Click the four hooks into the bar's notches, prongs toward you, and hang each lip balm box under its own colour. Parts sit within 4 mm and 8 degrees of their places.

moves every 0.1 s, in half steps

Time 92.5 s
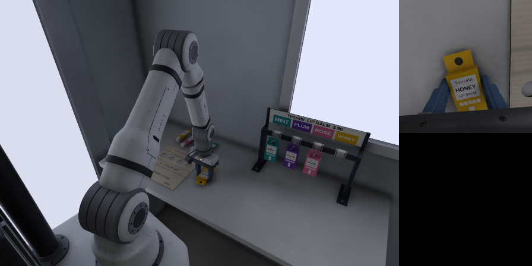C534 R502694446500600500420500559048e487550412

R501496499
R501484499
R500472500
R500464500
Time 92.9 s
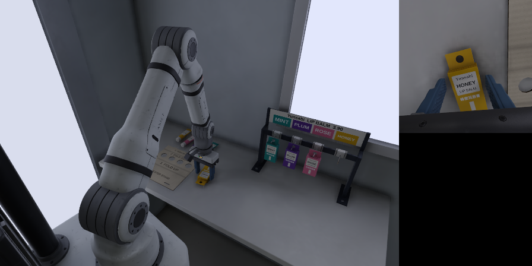C534 R503690446500600500420500559060e486548410

R500466500
R499480499
hold
R500500500
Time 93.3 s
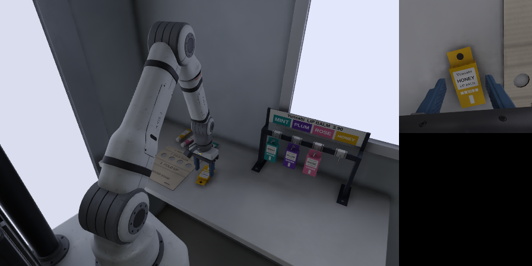C534 R502687446500600500420500559060e485544407

hold
hold
hold
R500516500
R500530500
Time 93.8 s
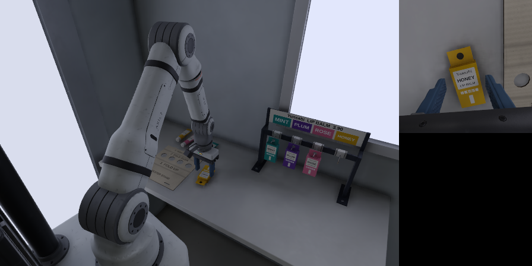C534 R503688446500600500420500559060e485545408

R500536500
R499530501
R500518500
hold
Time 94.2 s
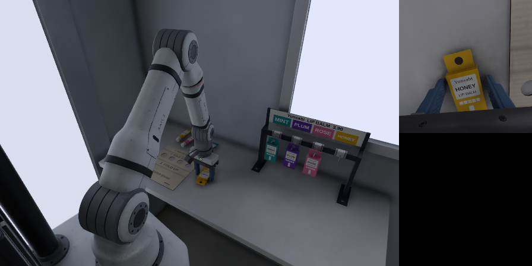C534 R502694446500600500420500559060e487550411

R500500500
R500500500500500500482
hold
hold
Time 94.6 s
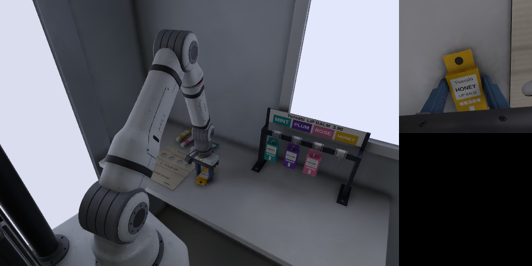C534 R503694446500600500420500559050e487550412

hold
hold
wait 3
R497498500499500501512
R497494500
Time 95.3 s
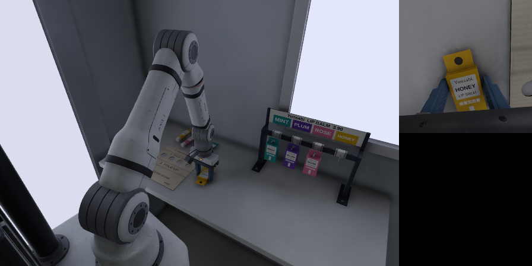C534 R502694446500600500419500559056e487550412

R500484500
R500472500
R500466500
R500466500
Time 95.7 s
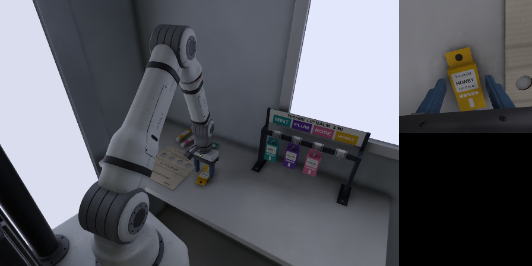C534 R502688446500600500419500559060e486546409

R500480500
R500492500
hold
hold
R500504500499492499500
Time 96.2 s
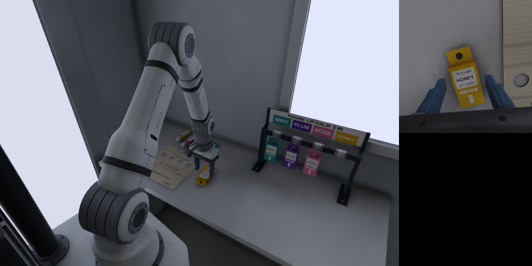C534 R502687447500600500419500559060e485545408

R501508499497486494500
R501516499496480493500
R500522500497478494500
R500528500499482496500
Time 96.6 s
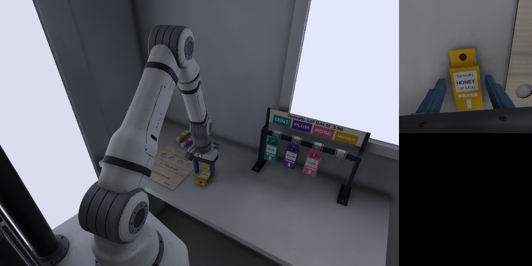C534 R503690446504600498412505547060e485547410

R500530500499490496500
R500520500499496499500
R500508500
hold
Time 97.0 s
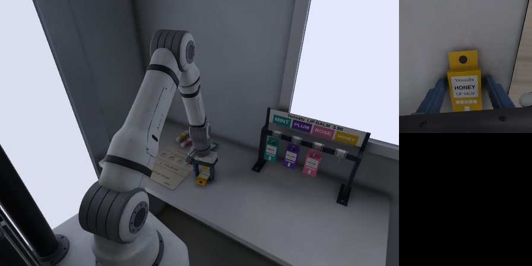C534 R503694446505600497411506544060e485550413

R500498497500500500482
R500498500
R500500500
hold
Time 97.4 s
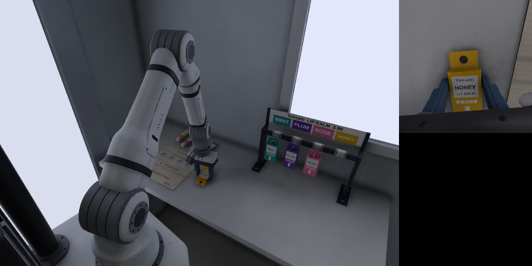C534 R503694446505600497411506544046e485550412

hold
hold
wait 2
R500478500504506499500
R501454501510514496500
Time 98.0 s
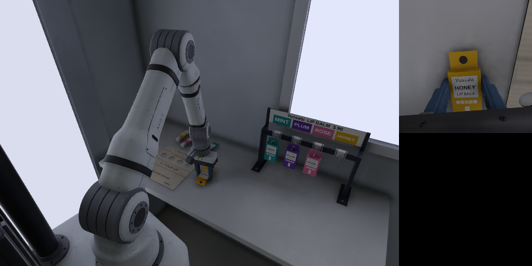C534 R503693446505600498411506546045e485549412

R504432502514524495500
R504426499517530495500
R511430498520532495500
R519442494520534495500
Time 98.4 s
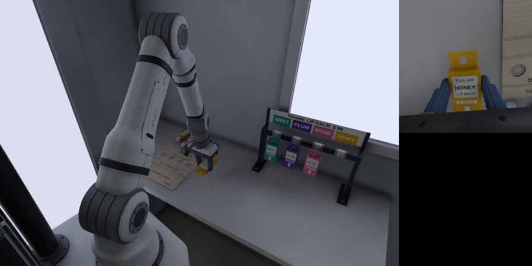C534 R504678446510599509422502562045e481537402

R526456490519534497500
R529466487518534500500
R532476485520534501500
R536482484518536502500
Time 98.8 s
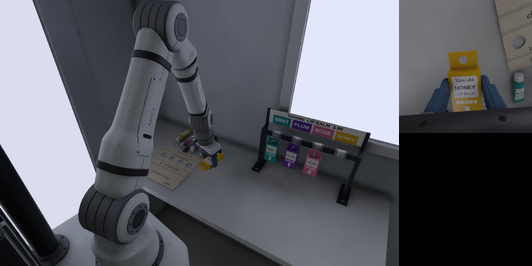C534 R510671444514597520440493579045e482531393

R539488481518536502500
R542490481518536502500
R541492480518534502500
R541494480520534504500
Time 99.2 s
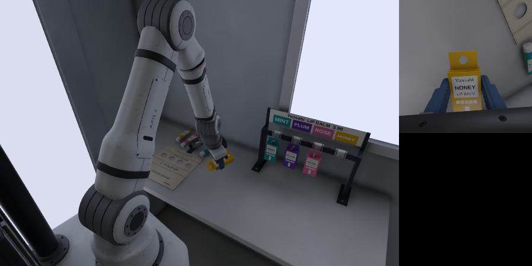C534 R518669440518594528462480590045e486529389

R542494481518534505500
R544494480518534505500
R542494481519534507500
R541494480521534508500
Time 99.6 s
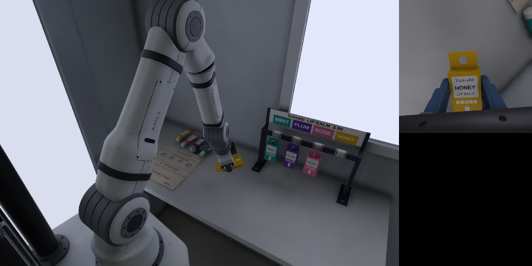C534 R527668436522591536486466593045e491529385

R541496480521534508500
R541496480521534508500
R541494480521532508500
R541494480521532508500
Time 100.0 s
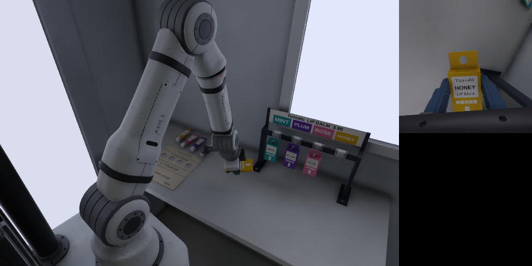C534 R535667432526586544510452587045e496529381

R541494480522532510500
R542496481522532510500
R542494481522530510500
R541494480523530511500
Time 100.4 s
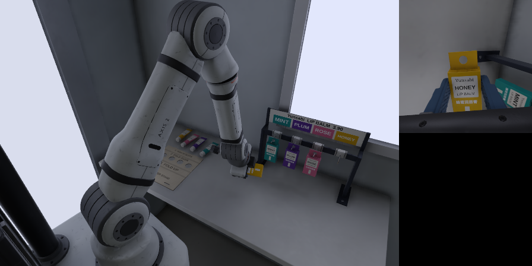C534 R544666427531580551532441574045e502531377

R539494481525530510500
R541494480525530510500
R541494480525528513500
R541494480525528513500
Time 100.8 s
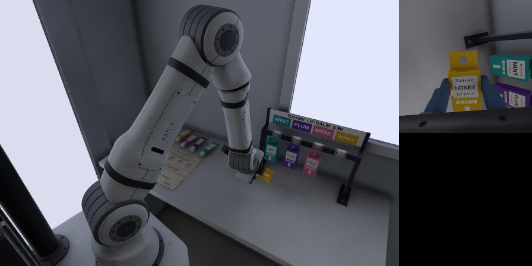C534 R553665423536573558551433554045e508533374

R541494480526528511500
R542494481528528513500
R542492481528526513500
R542492478528524513500
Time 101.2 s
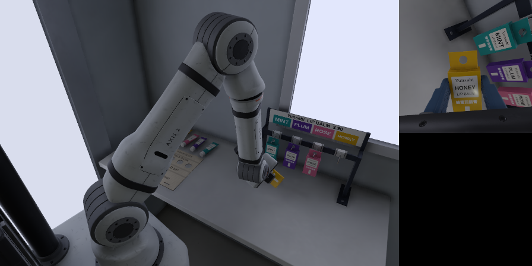C534 R561664419541565564565430529045e514535369

R542494478529524514500
R542494478529524514500
R541492480529522514500
R541492480530520513500
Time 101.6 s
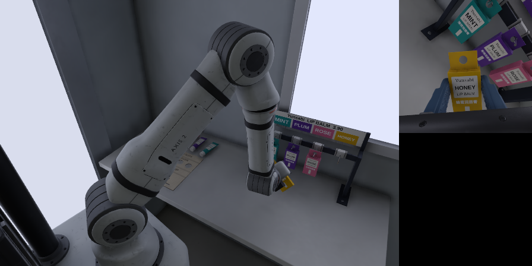C534 R570662414546556569575434503045e521539365

R542492478532520515500
R544494477532520515500
R545492478533518513500
R542492478535516515500
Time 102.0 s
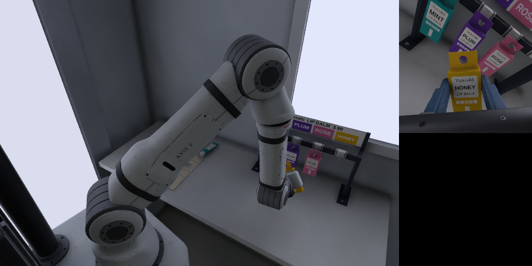C534 R579661410551544574580444478045e528544360

R544492477535516515500
R544492477535514515500
R544490477535512515500
R544490477536510513500
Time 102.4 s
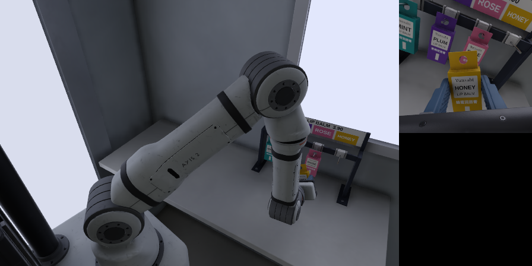C534 R588659405554531578582461458045e534550354

R544490477536510513500
R544492477536508513500
R548490479538506512500
R551490482539504511500
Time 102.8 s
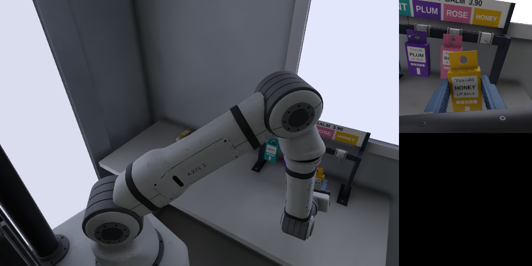C534 R597657400557515581582482446045e540558349

R557490498536502511500
R560492513531500510500
R552496528521500505500
R536498532
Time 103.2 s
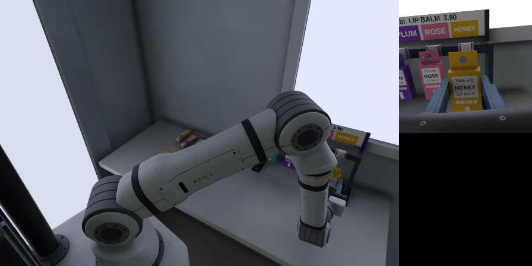C534 R609656402556500583583499444045e545567349

R517498522
R505498509500500500500
hold
hold
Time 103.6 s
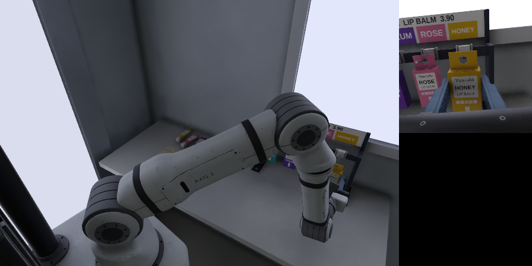C534 R611656405556499583583500444045e545569352

R505502506500496500500
R512504513500492500500
R517504522500492500500
R518504527500494500500
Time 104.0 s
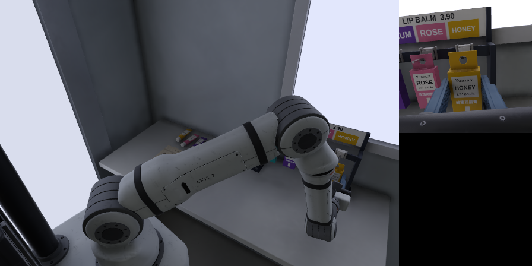C534 R613656407553499585585500447045e546571352

R518502529
R520504528
R517506525
R513506518
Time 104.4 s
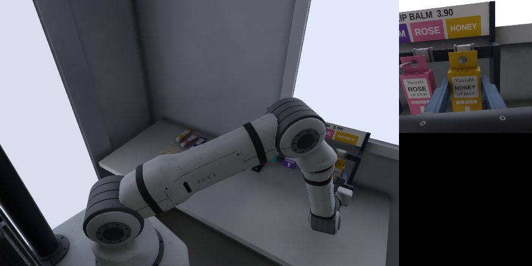C534 R617657413552499586586500448045e547574355

R505504509
R501502504
hold
hold
R500502500499500501513
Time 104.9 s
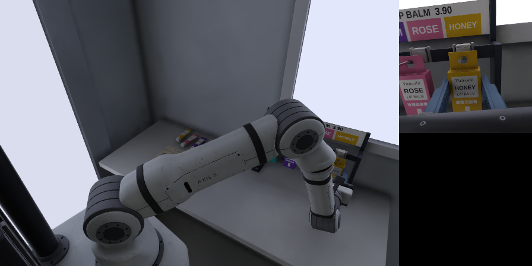C534 R618658414552499585585500448045e547575356

hold
hold
R500500500
hold
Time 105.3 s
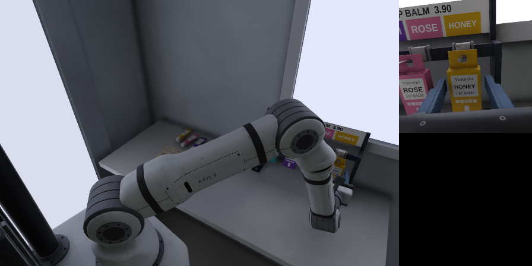C534 R618658414552500585585500448058e547574356

hold
hold
R491498487
R480498472
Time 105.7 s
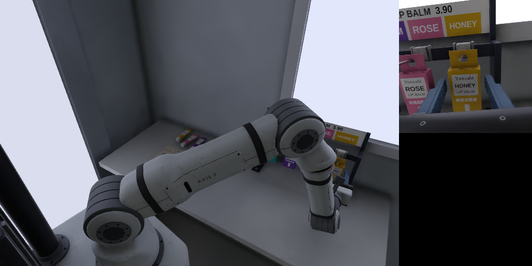C534 R617658413552500585585500448058e547574356

R468496456
R459496445500500500540
R445486442500500500540
R435480440500500500540
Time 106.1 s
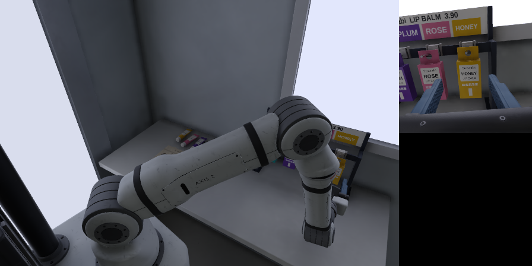C534 R607656402552500585585500448074e546569349

R436474447501500499540
R442478456
R455482468
R469486477500498500500
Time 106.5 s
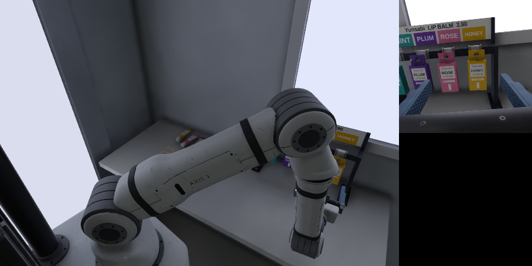C534 R597652393552500585585500448109e543562343

R484492488
hold
R499500501
hold
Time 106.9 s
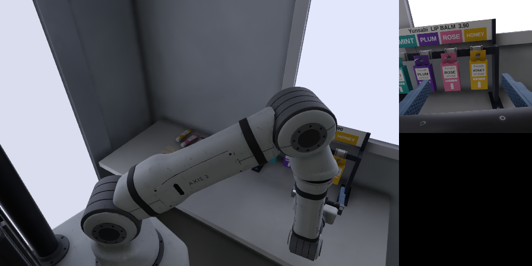C534 R595652392552500585585500448110e543561341

hold
hold
hold
hold
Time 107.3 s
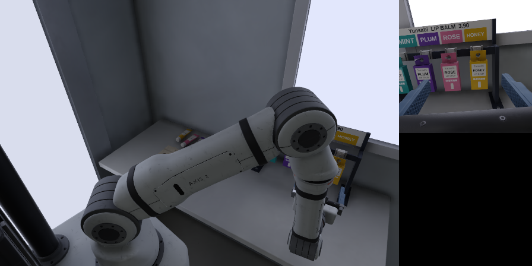C534 R595652392552500586586500448110e543561341

hold
hold
hold
hold
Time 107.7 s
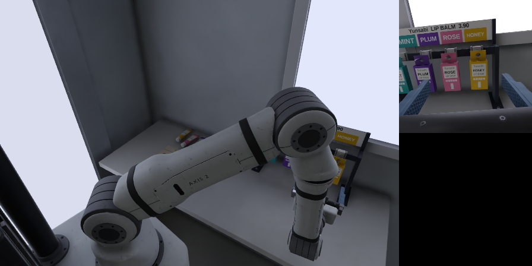C534 R595652392552500586586500448110e543561341

done
